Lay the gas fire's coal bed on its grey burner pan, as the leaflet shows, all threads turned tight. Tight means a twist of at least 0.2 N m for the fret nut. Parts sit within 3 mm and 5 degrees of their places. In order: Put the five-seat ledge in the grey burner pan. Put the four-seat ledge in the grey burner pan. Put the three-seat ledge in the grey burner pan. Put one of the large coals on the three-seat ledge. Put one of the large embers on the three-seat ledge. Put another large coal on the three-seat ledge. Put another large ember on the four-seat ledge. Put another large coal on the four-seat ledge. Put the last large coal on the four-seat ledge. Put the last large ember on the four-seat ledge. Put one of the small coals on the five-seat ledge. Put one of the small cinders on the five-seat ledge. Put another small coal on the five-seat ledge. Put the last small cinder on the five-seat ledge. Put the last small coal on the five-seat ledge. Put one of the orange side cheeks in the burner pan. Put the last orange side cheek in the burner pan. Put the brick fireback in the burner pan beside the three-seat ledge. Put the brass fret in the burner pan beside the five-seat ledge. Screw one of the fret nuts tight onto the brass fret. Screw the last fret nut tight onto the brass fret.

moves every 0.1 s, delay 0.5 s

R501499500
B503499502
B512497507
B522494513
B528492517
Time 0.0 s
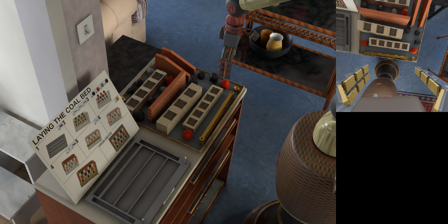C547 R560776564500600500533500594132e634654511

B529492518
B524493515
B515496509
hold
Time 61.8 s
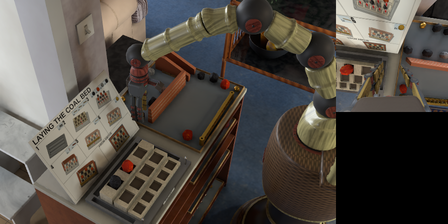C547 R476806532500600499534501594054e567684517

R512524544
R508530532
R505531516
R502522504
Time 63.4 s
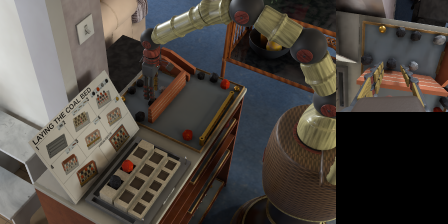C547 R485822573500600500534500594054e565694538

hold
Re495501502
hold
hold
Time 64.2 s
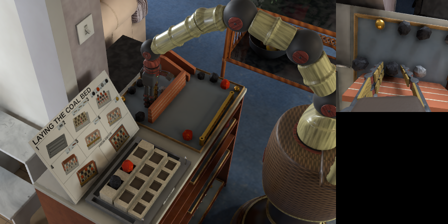C547 R485834573500600500534500594054e561700540

R500498499500500500460
R501498499500500500460
hold
hold
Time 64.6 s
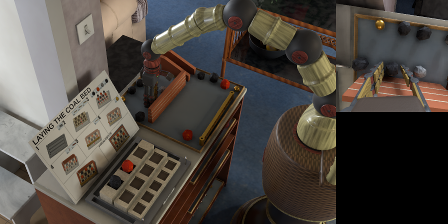C547 R484835573499600500534501594053e562700540

R501496500
R501483500
R501467500
R501452500
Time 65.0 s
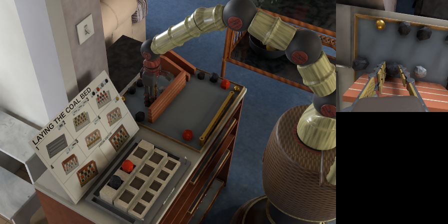C547 R484835573500600500534500594040e561700540

R501446498
R500446491
R498451480
R496467464
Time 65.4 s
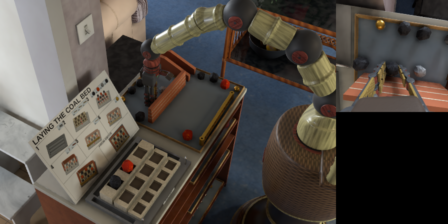C547 R484833573500600500534500594039e562699540

R494483451
R493498445
R492503444
R494507444
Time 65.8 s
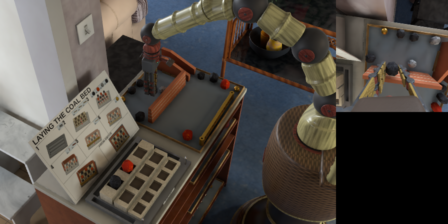C547 R484813572499600500534501594039e568688536

R494507445
R494507445
R493507446
R494508446
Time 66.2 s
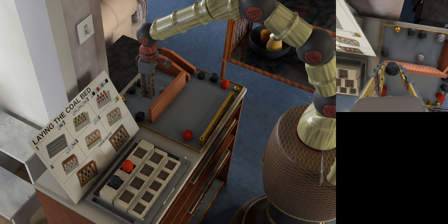C547 R482804554500600500534500594039e570683527

R494509446
R494511446
R494514450500501501500
R496518462
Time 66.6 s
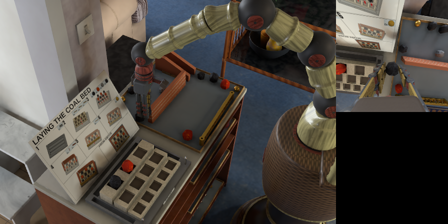C547 R479808531500600500534500594039e568682516

R498519475
R500512489
R500503497
hold
